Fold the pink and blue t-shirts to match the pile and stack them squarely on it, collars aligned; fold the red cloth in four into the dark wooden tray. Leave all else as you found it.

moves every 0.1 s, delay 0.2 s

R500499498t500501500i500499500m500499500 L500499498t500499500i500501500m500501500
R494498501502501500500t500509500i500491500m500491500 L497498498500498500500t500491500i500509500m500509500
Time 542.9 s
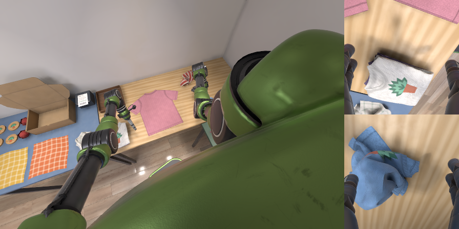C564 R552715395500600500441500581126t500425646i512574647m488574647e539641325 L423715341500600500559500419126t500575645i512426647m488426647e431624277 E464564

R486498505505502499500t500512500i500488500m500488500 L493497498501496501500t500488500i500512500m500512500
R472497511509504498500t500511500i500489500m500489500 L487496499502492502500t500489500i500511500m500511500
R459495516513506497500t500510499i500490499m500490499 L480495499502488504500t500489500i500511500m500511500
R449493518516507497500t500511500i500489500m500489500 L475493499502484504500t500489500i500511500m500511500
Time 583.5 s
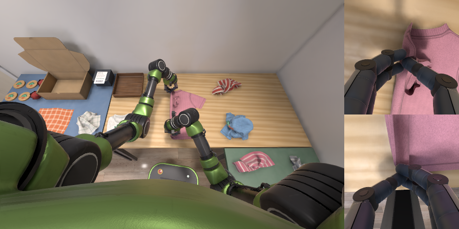C563 R500685314499600504600501504000t500500643i512500645m488505647e555655239 L497685392500600505600500506000t500509644i512498647m488497646e459639305 E509563

R525490499504502500500 L525489500504500500500
R525491500505503500500 L525490500504500500500
R526491500505503500500 L526491500505500500500
R526492500505503500500 L526492500505500500500
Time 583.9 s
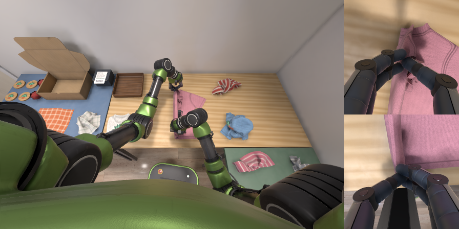C563 R508682314499600508600501502000t500500643i512500645m488505647e557655235 L504681393499600510600500506000t500509644i512498647m488497646e462638305 E509563

R526493499505502500500 L527493500505500500500
R524495499505502500500 L525494500504500500500
R521496499504502500500 L521496500503500500500
R514498499503502500500 L514497500503500500500
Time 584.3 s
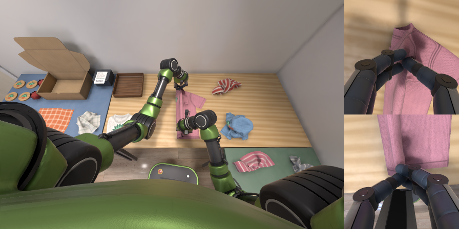C563 R517679314499599513600502499000t500500643i512500645m488505647e558654230 L513679394499599515600500507000t500509644i512498647m488497646e465638304 E509563

hold
hold
R501499499
L500499499
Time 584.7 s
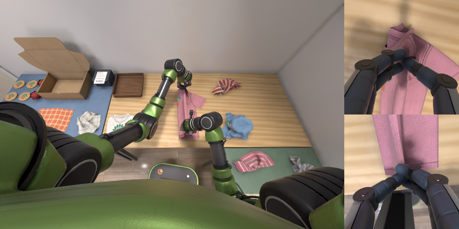C563 R521679314498599516600502497000t500500643i512500645m488505647e558654226 L517678394499598517600500507000t500509644i512498647m488497646e467637304 E509563

hold
hold
hold
hold
hold
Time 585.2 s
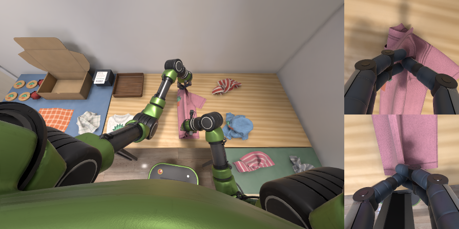C563 R521678314499599517600502497000t500500643i512500645m488505647e558654226 L518678394499598518600500506000t500509644i512498647m488497646e468637304 E509563

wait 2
R503500500501500500500 L503500500
R507500500 L508500500501500500500
R514501500503501500500 L514500500502500500500
R518501500503502500500 L519501499503500500500
R521502500504502501500 L522502499504500500500
R522502500504502501500 L523502499504500500500
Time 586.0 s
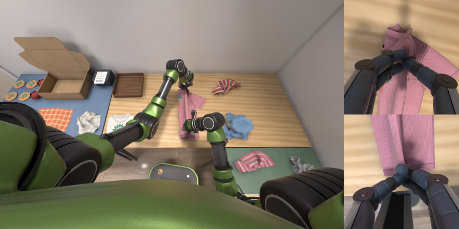C563 R524679315499598518600502497000t500500643i512500645m488505647e558654225 L520678394499598519600500507000t500509644i512498647m488497646e469637304 E509563

R522503500504502501500 L522503500505500500500
R522503500504502500500 L522504500505500500500
R522504500504502500500 L522505500505501500500
R521504500504502500500 L521505500504501500500
